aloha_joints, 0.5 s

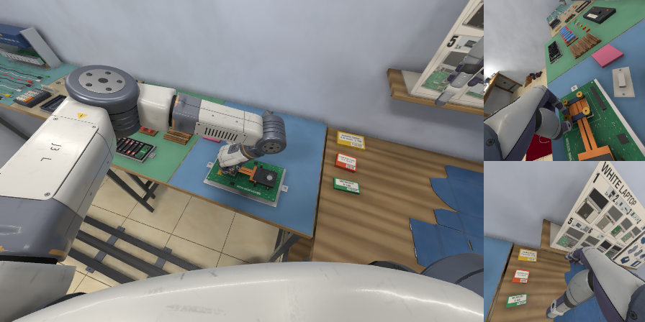R joints 138 82 -101 120 -106 114 -103, 410 -450 367, 0 0 -100, 62 -79 0, 96, tips 15 -12 123, 21 106 124, 4 106 125, -13 107 122, -28 104 102. L joints 93 -1 -109 94 82 -106 165, 456 -6 71, 0 0 -100, -32 -95 0, 3, tips 15 -34 124, 16 -59 126, 7 -45 63, -10 -43 56, -22 -41 51. Torso joints 682. Base. Head -5 54. Camera 123 -7 564, 59 -5 -81, -9 -100 0
[1.616, -0.009, -1.906, 1.642, 1.435, -1.858, 2.888, 0.03, 0.015, -0.034, 0.124, 0.016, -0.059, 0.126, 0.007, -0.045, 0.063, -0.010, -0.043, 0.056, -0.022, -0.041, 0.051, 2.400, 1.430, -1.766, 2.099, -1.843, 1.998, -1.794, 1.00, 0.015, -0.012, 0.123, 0.021, 0.106, 0.124, 0.004, 0.106, 0.125, -0.013, 0.107, 0.122, -0.028, 0.104, 0.102, 0.682, 0.000, 0.000, 0.000, -0.089, 0.941]

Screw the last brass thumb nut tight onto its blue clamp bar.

[1.614, -0.004, -1.908, 1.657, 1.422, -1.849, 2.896, 0.00, 0.018, -0.046, 0.120, 0.018, -0.047, 0.122, 0.007, -0.045, 0.063, -0.010, -0.044, 0.055, -0.021, -0.041, 0.051, 2.400, 1.431, -1.766, 2.099, -1.844, 1.998, -1.794, 1.00, 0.015, -0.012, 0.123, 0.021, 0.106, 0.124, 0.004, 0.106, 0.125, -0.013, 0.107, 0.122, -0.028, 0.104, 0.102, 0.682, 0.000, 0.000, 0.000, -0.089, 0.941]
